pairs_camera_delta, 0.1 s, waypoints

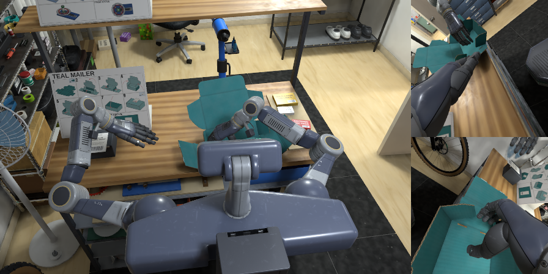R 72 51 1314, 3 71 71, -100 7 -3, 62, tips 14 8 125, 21 86 126, 4 86 126, -12 86 121, -27 88 109. L -290 42 1221, 2 71 70, -98 14 -11, 29, tips 56 -104 74, 27 -142 99, 4 -154 102, -18 -145 97, -40 -123 85. Base. Camera 1926, -2 -71 -71

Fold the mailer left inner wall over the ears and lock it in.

R: position x=-2 y=+0 z=+0 rotation rx=-0.1 ry=+0.0 rz=-0.2 grip=+1 thumb thumb_x=+0 thumb_y=+0 thumb_z=+0 index index_x=+0 index_y=+0 index_z=-1 middle middle_x=+0 middle_y=+0 middle_z=+0 ring ring_x=+0 ring_y=+0 ring_z=+0 little little_x=+0 little_y=+0 little_z=+0 | L: position x=-2 y=+0 z=+0 grip=-1 thumb thumb_x=-1 thumb_y=+0 thumb_z=+0 index index_x=+0 index_y=-1 index_z=-3 middle middle_x=+1 middle_y=-1 middle_z=+0 ring ring_x=+0 ring_y=+1 ring_z=+1 little little_x=+0 little_y=+0 little_z=-1 | base forward=+0 left=-38 turn_left=+0.0
